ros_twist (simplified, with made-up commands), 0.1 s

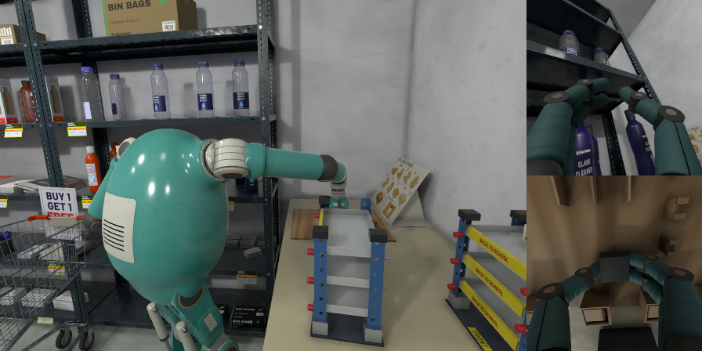R 587 -338 25, 1 -2 -100, 49 -87 3, 29, tips 0 -23 144, 12 23 146, -12 23 146. L 286 248 320, 50 -25 83, -5 -96 -26, 13, tips 0 15 145, 12 -15 146, -12 -15 146. Base. Camera -585 -827 539, 77 60 -21, 60 -80 -3

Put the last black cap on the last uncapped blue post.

right_twist: {linear: {x: 0.000, y: 0.000, z: 0.055}, angular: {x: 0.00, y: 0.00, z: 0.00}}
right_gripper: {position: 0.014}
right_thumb: {thumb_x: 0.000, thumb_y: 0.000, thumb_z: 0.000}
right_index: {index_x: 0.000, index_y: 0.000, index_z: 0.000}
right_middle: {middle_x: 0.000, middle_y: 0.000, middle_z: 0.000}
left_twist: {linear: {x: 0.000, y: 0.000, z: 0.000}, angular: {x: 0.00, y: 0.00, z: 0.00}}
left_gripper: {position: 0.013}
left_thumb: {thumb_x: 0.000, thumb_y: 0.000, thumb_z: 0.000}
left_index: {index_x: 0.000, index_y: 0.000, index_z: 0.000}
left_middle: {middle_x: 0.000, middle_y: 0.000, middle_z: 0.000}
cmd_vel: {linear: {x: 0.000, y: 0.000}, angular: {z: 0.00}}
